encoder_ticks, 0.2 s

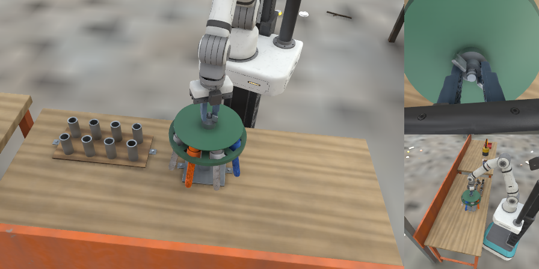R joints -9 20 117 0 43 147, 503 72 248, 0 0 -100, -67 75 0, 23. Torso joints 523. Base. Camera 1255 348 992, -65 -25 -72, -41 91 4
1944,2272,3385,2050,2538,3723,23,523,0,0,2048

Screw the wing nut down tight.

1945,2270,3384,2051,2540,3949,13,523,0,0,2048
